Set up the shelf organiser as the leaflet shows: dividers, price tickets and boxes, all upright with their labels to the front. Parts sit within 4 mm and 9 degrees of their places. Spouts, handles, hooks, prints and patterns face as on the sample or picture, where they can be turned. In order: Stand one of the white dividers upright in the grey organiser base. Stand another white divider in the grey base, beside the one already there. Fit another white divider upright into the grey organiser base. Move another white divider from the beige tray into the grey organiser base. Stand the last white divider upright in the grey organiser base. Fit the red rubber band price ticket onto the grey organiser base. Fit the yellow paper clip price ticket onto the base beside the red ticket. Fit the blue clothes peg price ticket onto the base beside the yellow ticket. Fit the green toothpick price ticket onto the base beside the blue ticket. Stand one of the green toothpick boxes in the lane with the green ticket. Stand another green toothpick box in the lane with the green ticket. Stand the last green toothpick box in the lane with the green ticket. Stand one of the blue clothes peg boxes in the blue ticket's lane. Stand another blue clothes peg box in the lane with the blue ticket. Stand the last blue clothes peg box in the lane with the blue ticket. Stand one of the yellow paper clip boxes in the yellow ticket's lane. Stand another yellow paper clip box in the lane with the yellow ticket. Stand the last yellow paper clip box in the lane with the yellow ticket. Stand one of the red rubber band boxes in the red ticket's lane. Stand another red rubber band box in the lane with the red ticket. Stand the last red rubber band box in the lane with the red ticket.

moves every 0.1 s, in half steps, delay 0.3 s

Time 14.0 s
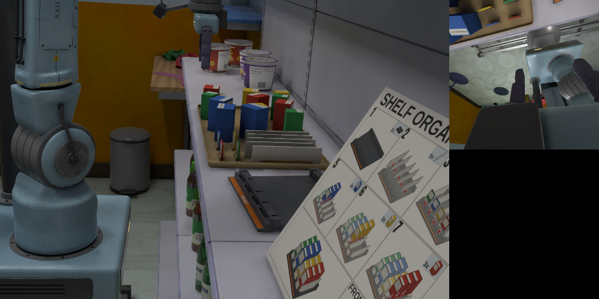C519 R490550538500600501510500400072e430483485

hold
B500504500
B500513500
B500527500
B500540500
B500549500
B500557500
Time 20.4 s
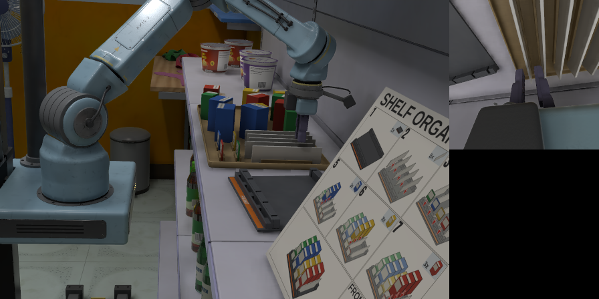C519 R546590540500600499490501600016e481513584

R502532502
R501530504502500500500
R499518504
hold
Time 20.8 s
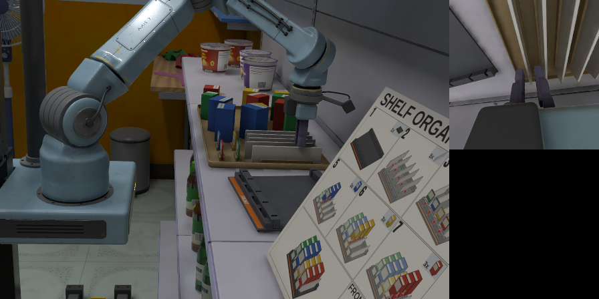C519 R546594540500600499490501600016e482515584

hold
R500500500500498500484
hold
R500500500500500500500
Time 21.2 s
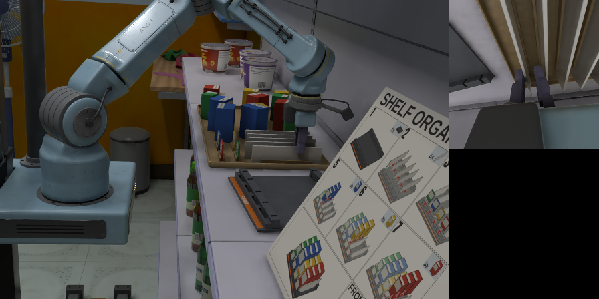C519 R546597541500600500490500600016e484516585

R500500500
hold
hold
R500484500
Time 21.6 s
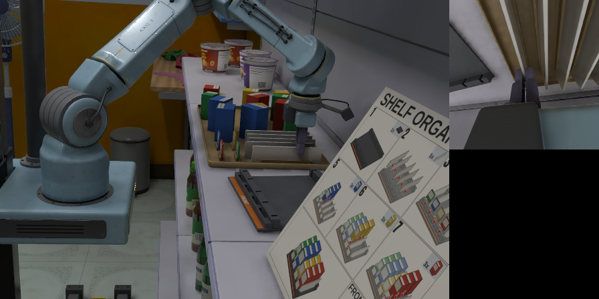C519 R546597541500600500490500599003e484516585

R499466496
R496454477
R492454454500498500500
R489470421
R487488394500496500500
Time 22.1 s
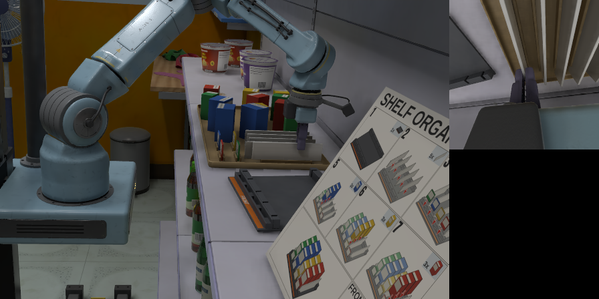C519 R546593541500600500490500599003e483515584

R490500380500496500500
R495500377500496500500
R501500374500494500500
R507502375
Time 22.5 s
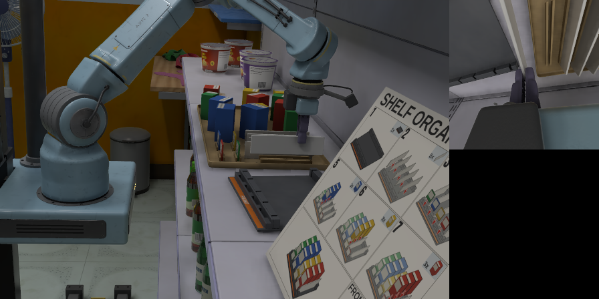C519 R543587525500600500488500599003e484510574

R513502378498496500500
R517500379498494500500
R522506382
R524512393500496500500
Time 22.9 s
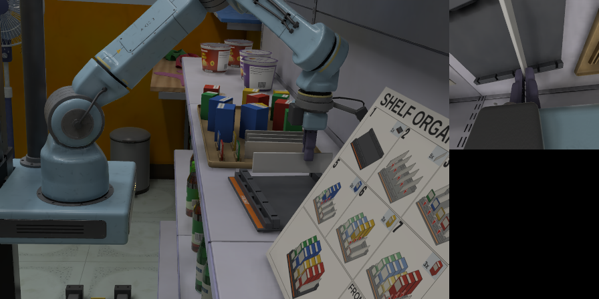C519 R544587498500600500484500599003e492512556

R521514421
R516512450
R508508479
hold
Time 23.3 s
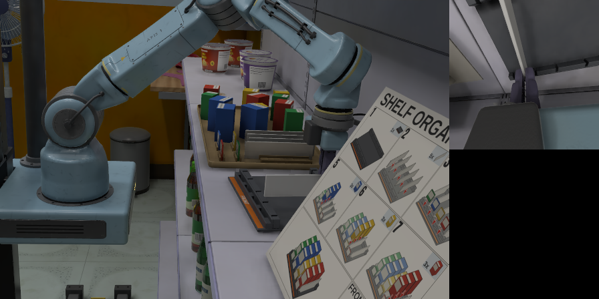C519 R548588472500600500481500598003e501520537

R500500502
hold
R500500500
R502506500500498500500
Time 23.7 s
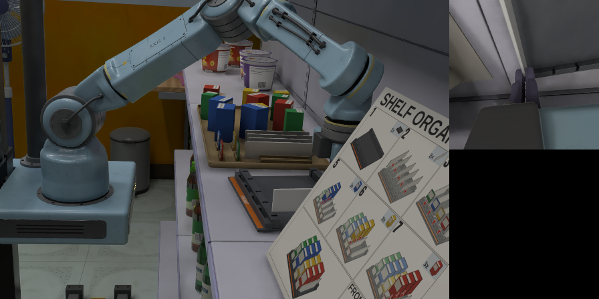C519 R550590466500600500480500598003e503523531

R502512500
R502518498
R500520500
R500522500
R500518500
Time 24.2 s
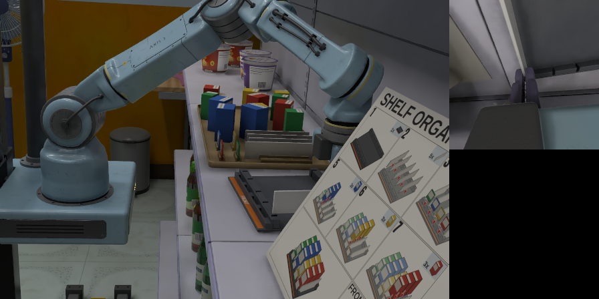C519 R550591466500600500480500598003e503524531

R500510500
R500504500
hold
hold
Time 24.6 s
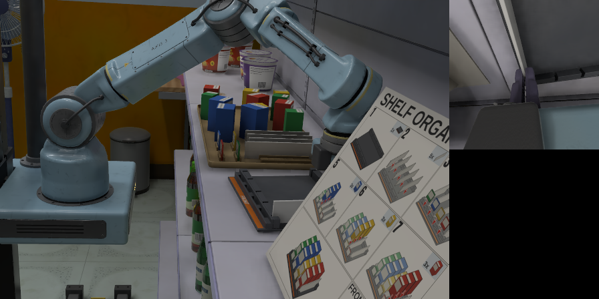C519 R550596466500600500479500598003e505526531

R500500500500500500510
hold
hold
hold
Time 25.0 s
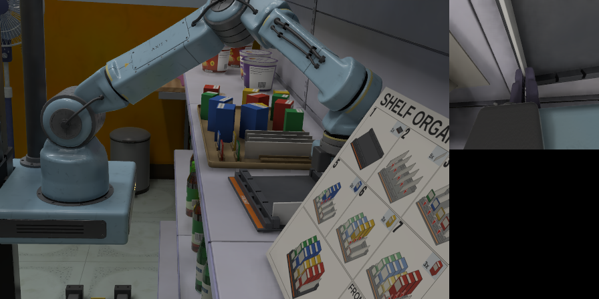C519 R550596466500600500480500598004e505526530

R500496498
R501486496
R501474496
R500462502
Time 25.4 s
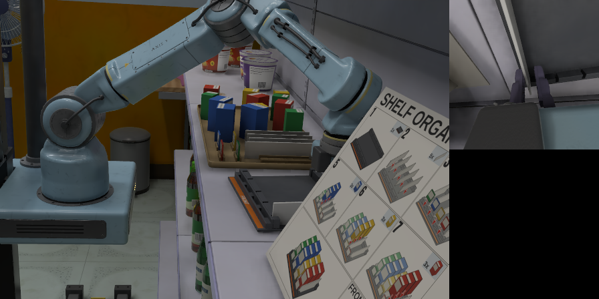C519 R550596466500600500479500598016e505526531

R498466522
R494482552500502500500
R492496586
R489498612500504500500e476470595
